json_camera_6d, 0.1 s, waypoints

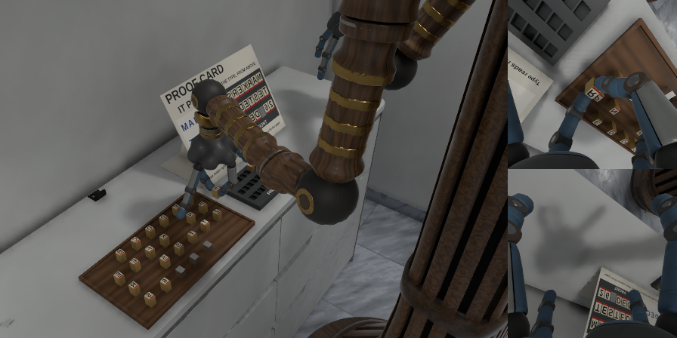R 290 -339 1566, 0 78 62, -74 41 -53, 195, tips 0 -110 179, 109 0 179, 0 109 179, -109 0 179. L -102 50 1302, 1 77 64, 81 37 -45, 17, tips 0 19 179, 138 0 164, 0 -18 179, -137 0 166. Camera 1826, 1 -78 -62
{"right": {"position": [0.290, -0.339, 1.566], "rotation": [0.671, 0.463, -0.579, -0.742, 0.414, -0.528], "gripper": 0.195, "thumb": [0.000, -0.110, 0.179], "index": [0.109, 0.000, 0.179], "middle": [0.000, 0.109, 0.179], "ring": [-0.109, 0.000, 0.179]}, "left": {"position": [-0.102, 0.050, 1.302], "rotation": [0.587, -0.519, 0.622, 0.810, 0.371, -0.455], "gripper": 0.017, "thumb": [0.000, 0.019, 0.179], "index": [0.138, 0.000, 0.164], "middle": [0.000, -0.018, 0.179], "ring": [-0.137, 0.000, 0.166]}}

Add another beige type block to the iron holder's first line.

{"right": {"position": [0.291, -0.339, 1.566], "rotation": [0.671, 0.463, -0.579, -0.742, 0.413, -0.529], "gripper": 0.195, "thumb": [0.000, -0.110, 0.179], "index": [0.109, 0.000, 0.179], "middle": [0.000, 0.109, 0.179], "ring": [-0.109, 0.000, 0.179]}, "left": {"position": [-0.084, 0.031, 1.326], "rotation": [0.589, -0.515, 0.623, 0.808, 0.371, -0.458], "gripper": 0.002, "thumb": [0.000, 0.016, 0.177], "index": [0.137, 0.000, 0.164], "middle": [0.000, -0.014, 0.178], "ring": [-0.142, 0.000, 0.161]}}
